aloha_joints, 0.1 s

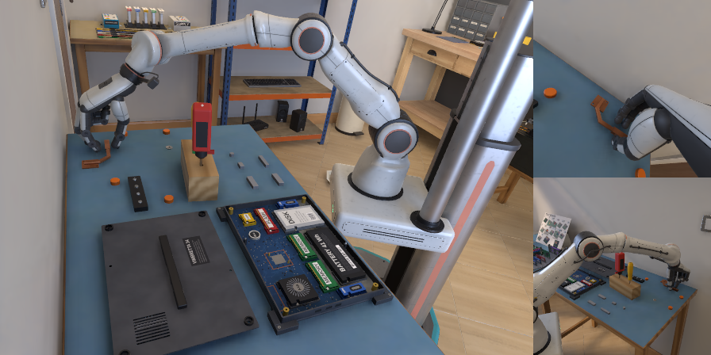R joints -3 45 63 12 48 -53, 847 124 821, 0 0 -100, 87 50 0, 26, tips 21 43 176, 34 90 178, 9 90 177, -14 57 94, -31 55 84. Torso joints 356. Base. Camera 361 1015 1345, 3 -85 -52, -99 -11 13
[-0.056, 0.784, 1.092, 0.212, 0.831, -0.927, 0.19, 0.021, 0.043, 0.176, 0.034, 0.090, 0.178, 0.009, 0.090, 0.177, -0.014, 0.057, 0.094, -0.031, 0.055, 0.084, 0.356, 0.000, 0.000, 0.000]

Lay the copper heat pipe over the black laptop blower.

[-0.056, 0.785, 1.094, 0.215, 0.826, -0.928, 0.13, 0.021, 0.047, 0.176, 0.034, 0.085, 0.178, 0.009, 0.086, 0.177, -0.014, 0.057, 0.094, -0.030, 0.056, 0.084, 0.356, 0.000, 0.000, 0.000]
